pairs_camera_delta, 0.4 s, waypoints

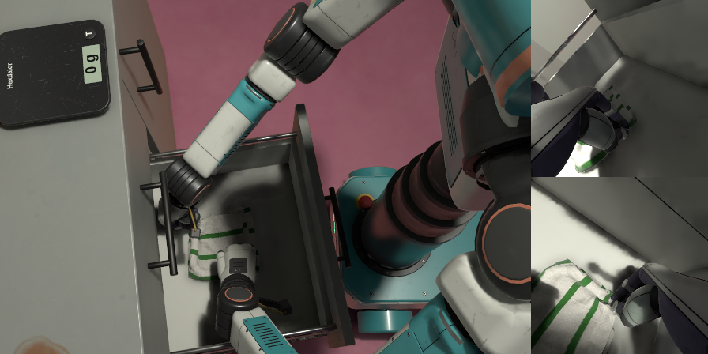R -155 99 1162, 43 31 85, -90 18 39, 0, tips 18 47 120, 23 59 122, 4 48 123, -12 48 119, -27 50 106. L -41 194 1131, -2 32 95, 4 95 -32, 0, tips 14 -42 122, 22 -53 121, 5 -52 123, -13 -48 119, -28 -50 106. Camera 1497, 0 -32 -95

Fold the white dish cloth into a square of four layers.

R: position x=+0 y=+0 z=+1 rotation rx=+0.2 ry=-0.1 rz=+0.1 thumb thumb_x=+4 thumb_y=+34 thumb_z=-25 index index_x=-3 index_y=-20 index_z=-8 middle middle_x=+1 middle_y=-13 middle_z=-8 ring ring_x=+0 ring_y=+0 ring_z=+0 little little_x=+0 little_y=+0 little_z=+0 | L: position x=-1 y=-1 z=-1 thumb thumb_x=+3 thumb_y=-13 thumb_z=-8 index index_x=-1 index_y=+4 index_z=-1 middle middle_x=-1 middle_y=-2 middle_z=-2 ring ring_x=+0 ring_y=-7 ring_z=+1 little little_x=-2 little_y=-9 little_z=+2
